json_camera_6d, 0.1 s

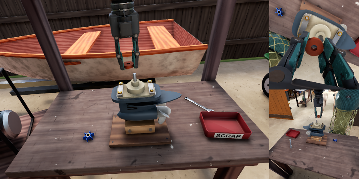R -22 -95 502, 7 82 57, 99 -14 9, 32. Base. Camera 553, -7 -82 -56
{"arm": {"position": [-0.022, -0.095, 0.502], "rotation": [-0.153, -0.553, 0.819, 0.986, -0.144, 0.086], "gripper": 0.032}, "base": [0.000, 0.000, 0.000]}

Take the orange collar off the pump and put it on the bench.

{"arm": {"position": [-0.068, -0.082, 0.492], "rotation": [-0.354, -0.511, 0.783, 0.933, -0.255, 0.256], "gripper": 0.000}, "base": [0.000, 0.000, 0.000]}
